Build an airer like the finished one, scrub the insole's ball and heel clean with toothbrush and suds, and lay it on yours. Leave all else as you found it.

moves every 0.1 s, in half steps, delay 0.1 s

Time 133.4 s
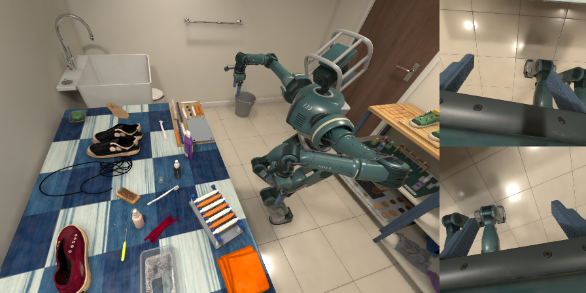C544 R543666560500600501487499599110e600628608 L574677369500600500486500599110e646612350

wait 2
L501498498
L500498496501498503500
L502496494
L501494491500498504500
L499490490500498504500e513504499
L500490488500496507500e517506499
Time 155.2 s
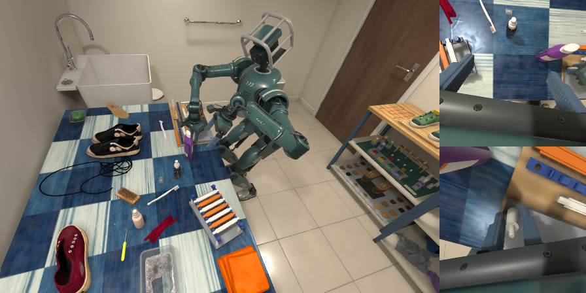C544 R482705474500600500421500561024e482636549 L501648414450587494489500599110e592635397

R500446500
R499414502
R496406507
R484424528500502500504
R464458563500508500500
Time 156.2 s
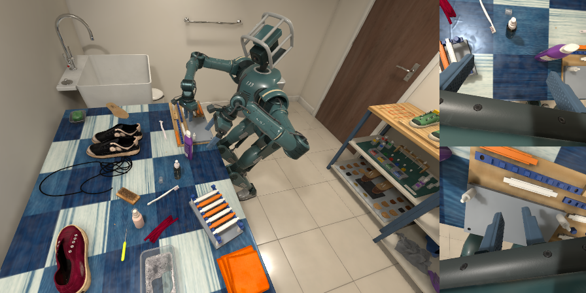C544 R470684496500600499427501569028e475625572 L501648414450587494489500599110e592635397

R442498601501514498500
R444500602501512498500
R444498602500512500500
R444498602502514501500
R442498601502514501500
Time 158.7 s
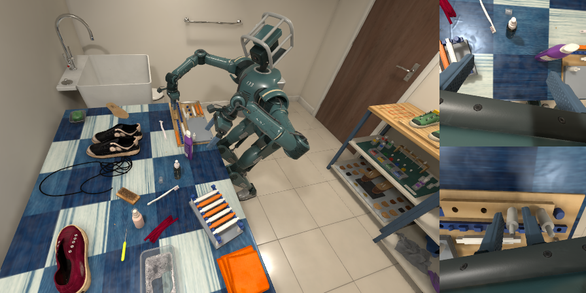C544 R438705551500600500447500585028e479635613 L501648414450587494489500599110e592635397

hold
hold
R501496498
R504468498
R512440496500500500494e504468505
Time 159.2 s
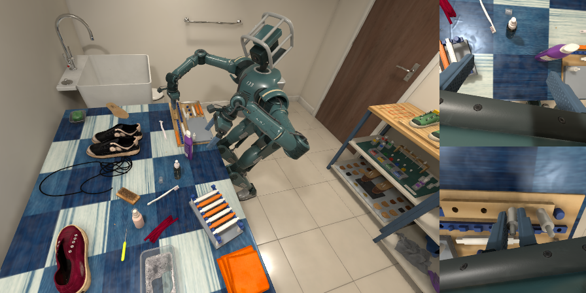C544 R438705551499600500447500585015e479635613 L501648414450587494489500599110e592635397

R540440486500500500504e506466509
R570462476e506476509
R589482469
R594490468
R595492466
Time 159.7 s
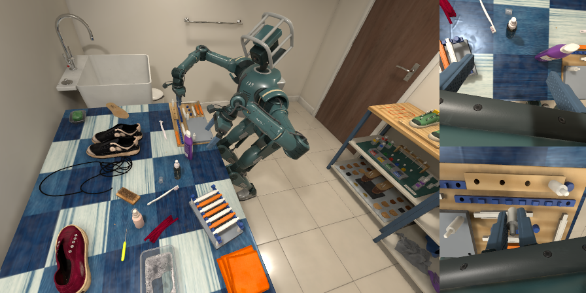C544 R451694546499600500447499585015e480629616 L501649414450587494489500599110e592635397

R597494465499500497500
R597494465
R597494465e492486476
R595498466e490486467
R592504469e488492464
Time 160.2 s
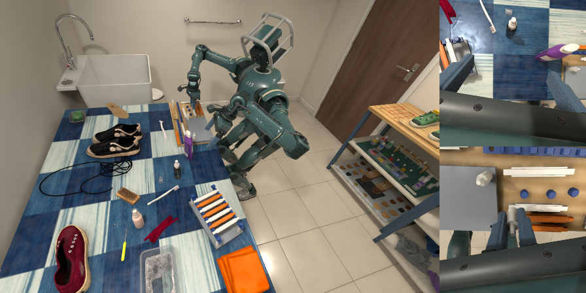C544 R476692538500600500447500585015e479627613 L501648414450587494489500599110e592635397

R573526476e487508465
R549544484e488518471
R524536492
R507514497
hold
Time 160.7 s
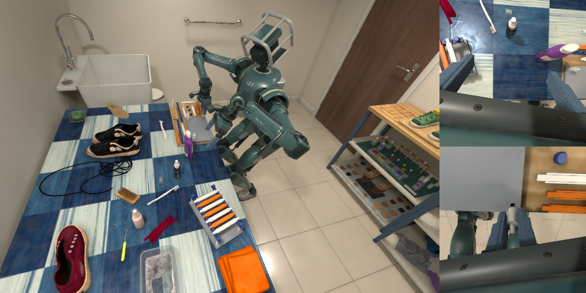C544 R492699532500600500447500585015e476628605 L501649414450587494489500599110e592635397

hold
hold
hold
R500502500
R499508502
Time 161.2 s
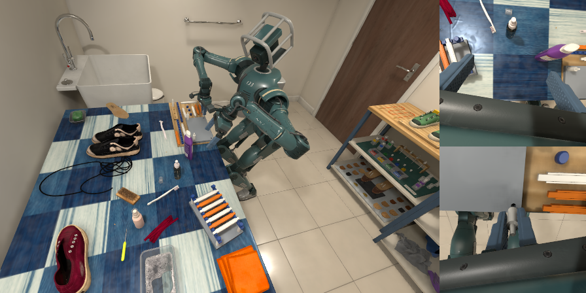C544 R492699532500600500447500585015e476628605 L501648414450587494489500599110e592635397

R499512502
R499512502
R499512502
R500512500
R500512500
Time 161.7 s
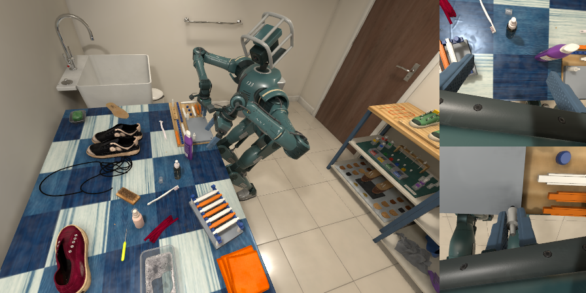C544 R492701533500600500447500585015e476630605 L501648414450587494489500599110e592635397

R500512500
R500512500
R500512500
R500510500
hold
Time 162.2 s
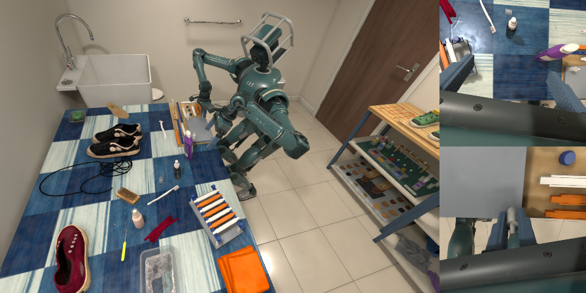C544 R492704533500600500447500585015e476631605 L501648414450587494489500599110e592635397

R500500500
hold
hold
hold
hold
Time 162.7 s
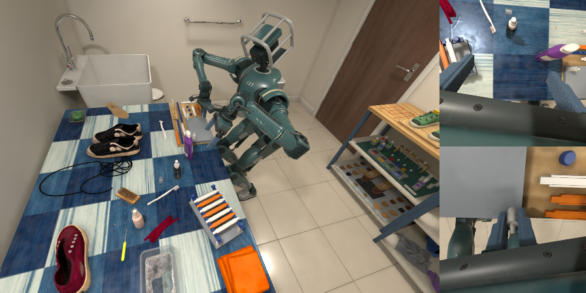C544 R492704533500600500447500585015e476632605 L501649414450587494489500599110e592635397

hold
R500500500500500500510
R500500500500500500509
hold
hold
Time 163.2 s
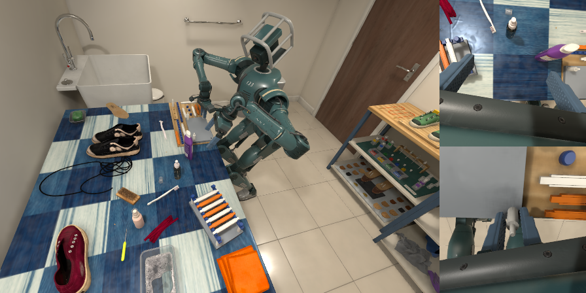C544 R492704533500600500447500585024e476632605 L501648414450587494489500599110e592635397

hold
R498476499
R498440499500500500504
R497414501
R492408505
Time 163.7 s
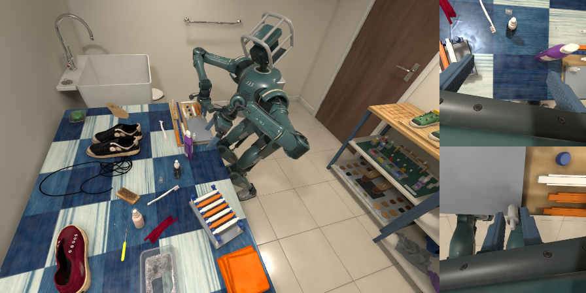C544 R492699533500600500447500585025e477629605 L501648414450587494489500599110e592635397

R466430519
R428464537
R404490550
R396500554e520508551
R398500555e517506540
